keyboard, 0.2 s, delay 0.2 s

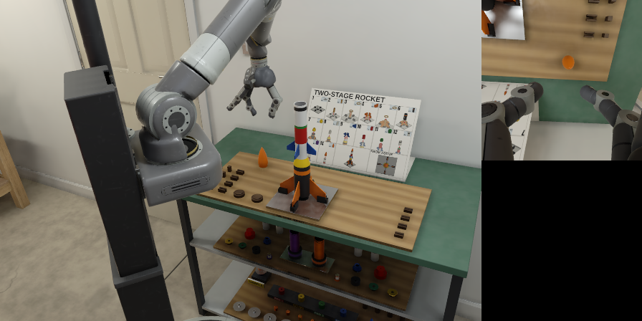R 23 649 1481, 0 100 -1, -87 0 49, 51, tips 0 -38 176, 30 122 159, 0 36 179, -30 125 157. Base. Camera 912, -4 50 87, 100 9 0

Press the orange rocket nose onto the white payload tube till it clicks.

> a2 f47 w3
